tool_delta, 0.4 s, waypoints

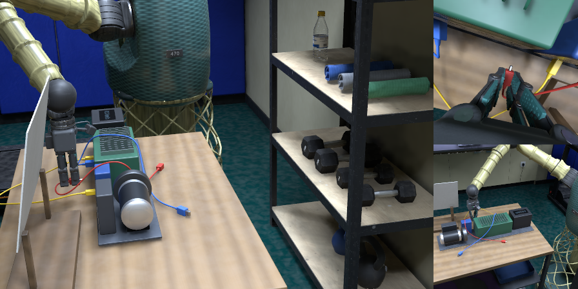R -419 664 1541, 0 100 1, 20 1 -98, 15. Base. Camera 1530, -1 35 94, 100 3 0

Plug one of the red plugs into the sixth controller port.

R507497502500500500491 B500500500
